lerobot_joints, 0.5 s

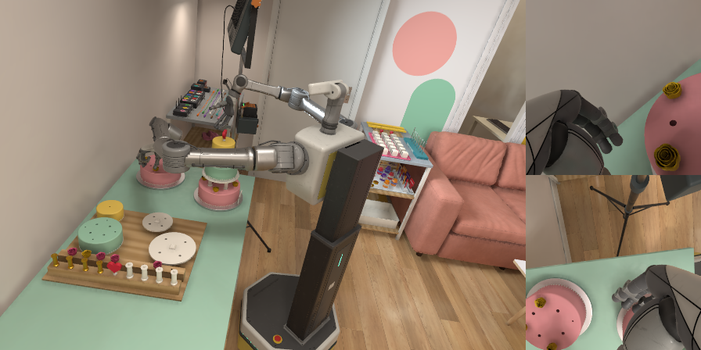R joints 88 36 -67 64 -71 75 -42, 703 72 339, 7 91 -41, -3 -41 -91, 104, tips 9 -10 133, 25 112 135, 6 113 135, -11 113 131. L joints 61 69 -60 83 -129 69 -111, 720 434 144, 4 2 -100, -82 -58 -5, 37, tips 14 -24 134, 26 -78 135, 7 -78 135, -11 -43 71. Torso joints 730. Base. Camera -629 1175 1027, 56 -66 -50, -70 -70 15
{"right_j1.pos": 87.9, "right_j2.pos": 35.7, "right_j3.pos": -67.0, "right_j4.pos": 63.8, "right_j5.pos": -71.0, "right_j6.pos": 74.7, "right_j7.pos": -41.6, "right_grip.pos": 100, "right_thumb_x.pos": 8.8, "right_thumb_y.pos": -10.0, "right_thumb_z.pos": 133.1, "right_index_x.pos": 24.9, "right_index_y.pos": 112.3, "right_index_z.pos": 134.9, "right_middle_x.pos": 6.5, "right_middle_y.pos": 112.7, "right_middle_z.pos": 135.3, "right_ring_x.pos": -11.4, "right_ring_y.pos": 113.1, "right_ring_z.pos": 131.3, "left_j1.pos": 61.2, "left_j2.pos": 68.9, "left_j3.pos": -60.1, "left_j4.pos": 82.8, "left_j5.pos": -129.4, "left_j6.pos": 68.7, "left_j7.pos": -110.6, "left_grip.pos": 36, "left_thumb_x.pos": 14.2, "left_thumb_y.pos": -24.1, "left_thumb_z.pos": 134.3, "left_index_x.pos": 25.6, "left_index_y.pos": -77.6, "left_index_z.pos": 135.3, "left_middle_x.pos": 7.2, "left_middle_y.pos": -77.5, "left_middle_z.pos": 134.9, "left_ring_x.pos": -10.9, "left_ring_y.pos": -43.3, "left_ring_z.pos": 71.1, "t1.pos": 730.0, "forward.pos": 0.0, "left.pos": 0.0, "turn_left.pos": 0.0}

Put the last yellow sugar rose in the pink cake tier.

{"right_j1.pos": 87.9, "right_j2.pos": 35.7, "right_j3.pos": -67.0, "right_j4.pos": 63.8, "right_j5.pos": -71.0, "right_j6.pos": 74.7, "right_j7.pos": -41.6, "right_grip.pos": 100, "right_thumb_x.pos": 8.8, "right_thumb_y.pos": -9.9, "right_thumb_z.pos": 133.1, "right_index_x.pos": 24.9, "right_index_y.pos": 112.2, "right_index_z.pos": 134.9, "right_middle_x.pos": 6.5, "right_middle_y.pos": 112.7, "right_middle_z.pos": 135.4, "right_ring_x.pos": -11.4, "right_ring_y.pos": 113.0, "right_ring_z.pos": 131.4, "left_j1.pos": 53.8, "left_j2.pos": 82.0, "left_j3.pos": -59.5, "left_j4.pos": 89.0, "left_j5.pos": -126.6, "left_j6.pos": 66.2, "left_j7.pos": -105.2, "left_grip.pos": 36, "left_thumb_x.pos": 14.1, "left_thumb_y.pos": -24.5, "left_thumb_z.pos": 134.3, "left_index_x.pos": 26.1, "left_index_y.pos": -77.7, "left_index_z.pos": 135.3, "left_middle_x.pos": 7.2, "left_middle_y.pos": -77.6, "left_middle_z.pos": 134.9, "left_ring_x.pos": -11.0, "left_ring_y.pos": -43.7, "left_ring_z.pos": 70.4, "t1.pos": 730.2, "forward.pos": 0.0, "left.pos": -0.1, "turn_left.pos": 0.0}
